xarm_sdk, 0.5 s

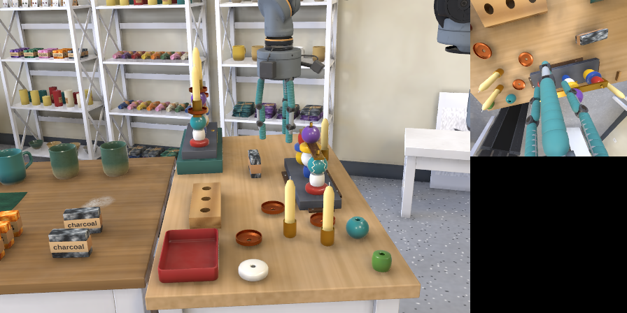R 602 115 169, 0 1 -100, 98 -18 0, 62. Base. Camera -154 914 519, 71 -61 -35, -66 -75 -3
arm.set_servo_cartesian([602.4, 114.8, 169.3, -179.8, -0.3, 79.9])
arm.set_gripper_position(414)
base.move(0.0, 0.0, 0.0)

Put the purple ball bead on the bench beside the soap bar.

arm.set_servo_cartesian([600.0, 17.3, 202.2, -179.6, -0.1, 79.8])
base.move(-0.1, 0.1, 0.0)
